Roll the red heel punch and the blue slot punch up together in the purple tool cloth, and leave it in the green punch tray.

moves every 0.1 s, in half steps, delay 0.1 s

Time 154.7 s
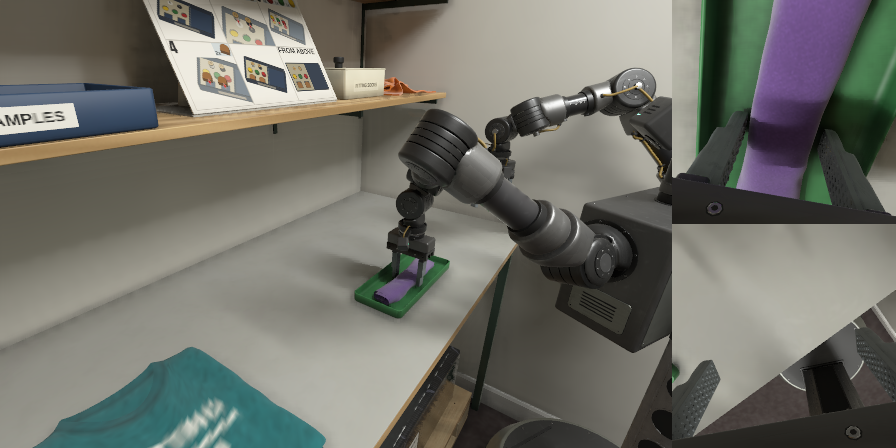C524 R614596515500600500590500544110e682515502 L545630458500600500421500561058e540532403

L502472499
L504446498500500500503
L507426496
L512416493500500500506
L513410491
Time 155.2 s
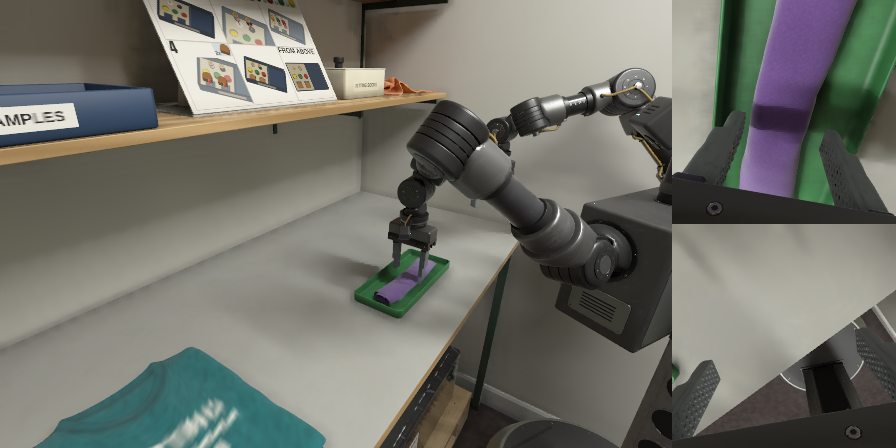C524 R614596515500600500590500544110e682515502 L546621458500600500421500561061e544528399

L513408491498500501503
L513406491
L515416490
L510448492499500498500
hold
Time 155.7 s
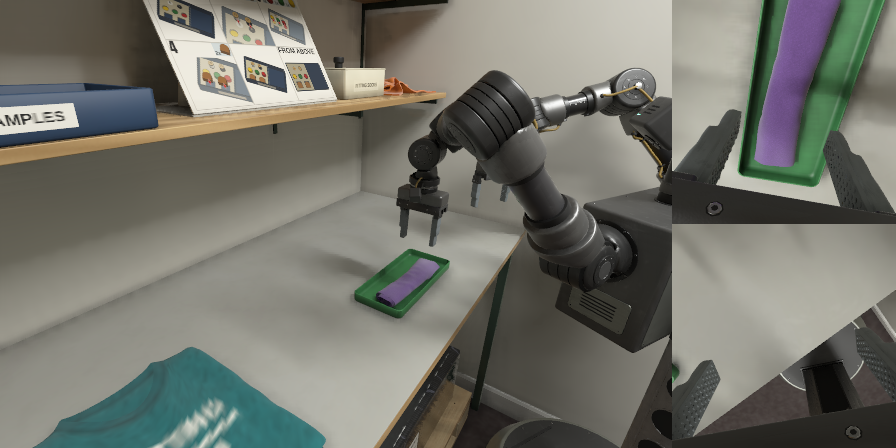C524 R614596515500600500590500544110e682515502 L549598455499600500421499561068e556517392

hold
hold
L501500502
hold
hold
